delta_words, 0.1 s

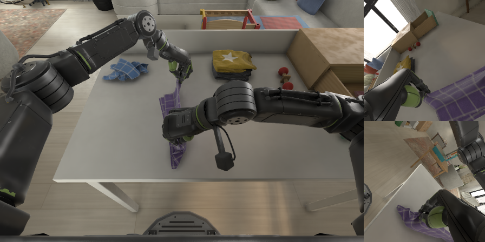R -9 424 239, 0 98 22, -100 -1 4, 0, tips 15 41 125, 22 53 127, 2 50 126, -13 48 123, -28 49 110. L -8 423 498, -1 100 0, -98 -1 -19, 0, tips 9 -51 119, 21 -48 125, 4 -61 125, -12 -49 121, -27 -52 110. Base. Head 0 54. Camera 1375, 0 81 59, 100 0 0

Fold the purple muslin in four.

R right 17 down 16 near 1 tipaway 0 open 1t506545472i496471485m503487492r500499499l500500500 L right 15 down 16 tipaway 0t511471480i497523487m501512494r500500500l500500500 B500500500
